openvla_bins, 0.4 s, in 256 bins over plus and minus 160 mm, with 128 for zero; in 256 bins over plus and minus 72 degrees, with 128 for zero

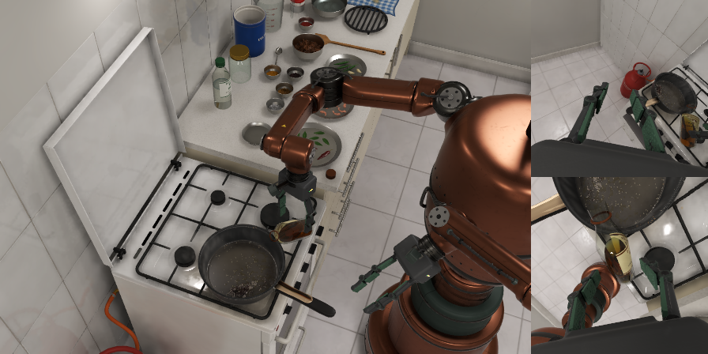R 87 122 1763, -1 71 70, -76 -47 46, 88. L 241 284 1426, -71 63 31, -38 -72 58, 50. Camera 1529, 0 -63 -78

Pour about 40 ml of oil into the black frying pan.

128 153 152 128 128 128 163 128 128 128 128 128 128 93
